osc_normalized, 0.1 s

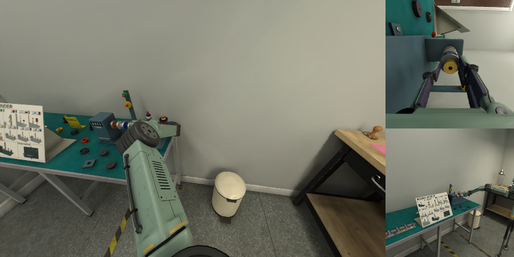R 821 444 114, 0 100 0, -2 0 100, 39. Base. Camera 243 12 554, 80 11 -58, 14 -99 0

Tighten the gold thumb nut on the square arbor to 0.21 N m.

[0.003, -0.002, 0.002, -0.001, -0.320, 0.001, 0.34, 0.000, 0.000, 0.000]
